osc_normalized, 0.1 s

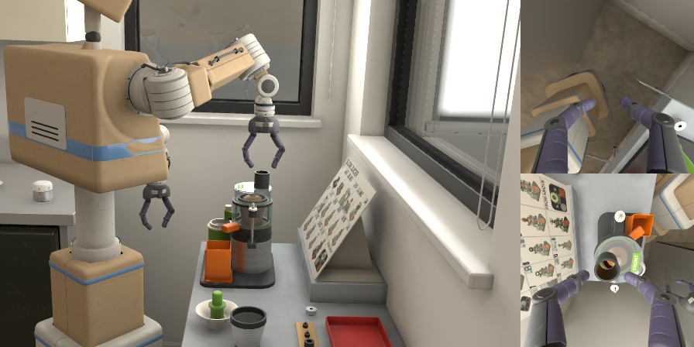R 495 -133 1102, 0 0 -100, -69 72 0, 52, tips 0 -35 145, 0 33 146. L 385 240 832, 0 0 -100, 95 -30 0, 35, tips 0 26 146, 0 -26 146. Base. Camera -775 -1276 1525, 72 65 -26, 68 -73 4

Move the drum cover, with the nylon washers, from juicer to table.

[0.000, 0.000, -0.048, 0.000, 0.002, 0.007, 0.30, 0.000, 0.000, 0.000, 0.000, 0.000, 0.000, 0.000, 0.000, 0.000, 0.000, 0.000, 0.000, 0.44, 0.000, 0.000, 0.000, 0.000, 0.000, 0.000, 0.000, 0.000, 0.000]
